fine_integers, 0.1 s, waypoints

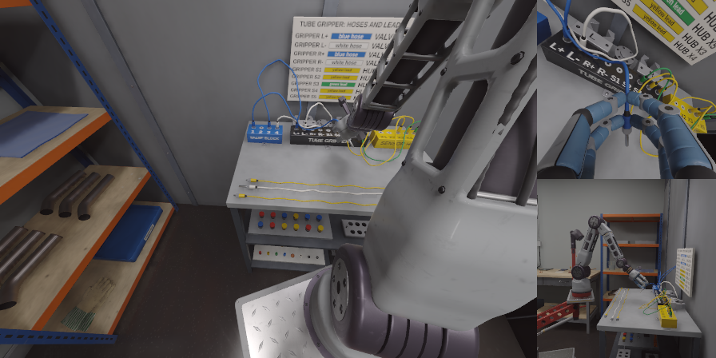R 754 -277 133, 65 -39 -66, -5 -88 47, 0, tips 18 -7 147, 18 7 147, -18 11 146, -18 -11 145. Camera 287 166 500, 64 -20 -74, -30 -95 0
75419,-27745,13332,24865,1700,9316,0,1799,-704,14671,1842,732,14668,-1842,1110,14567,-1842,-1088,14530

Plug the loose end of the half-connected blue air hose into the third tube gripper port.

79113,-26191,14436,23664,189,12204,0,1809,2375,12634,1842,-3455,11466,-1842,-2929,11804,-1842,2838,11857
